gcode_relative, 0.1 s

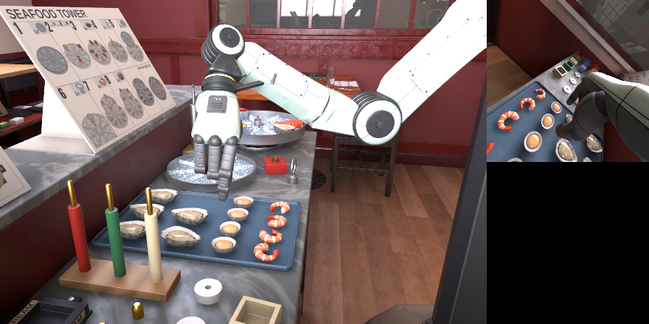R 663 -145 113, 3 0 -100, 55 83 2, 33, tips 19 20 149, 19 92 150, 8 52 90, -13 49 80. Base. Camera 959 430 404, -47 -81 -36, -86 50 0

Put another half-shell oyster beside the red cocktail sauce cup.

G91 G1 X7.6 Y-10.0 Z-8.5 A1.2 B1.7 C-1.5 S33.3
